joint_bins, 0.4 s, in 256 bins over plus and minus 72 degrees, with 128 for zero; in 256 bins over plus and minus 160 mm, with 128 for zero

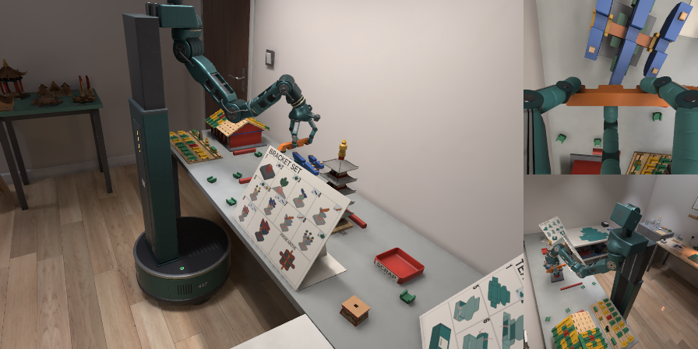R joints 60 42 89 21 -96 151, 377 -450 208, -1 -4 -100, -92 40 -1, 54, tips 0 -51 153, 44 25 152, -5 3 149. Torso joints 638. Base. Camera -503 -1500 729, 50 74 -45, 84 -53 5

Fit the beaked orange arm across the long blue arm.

131 141 96 113 154 142 68 128 128 128 128 128 128 128 128 128 128 128 128 128
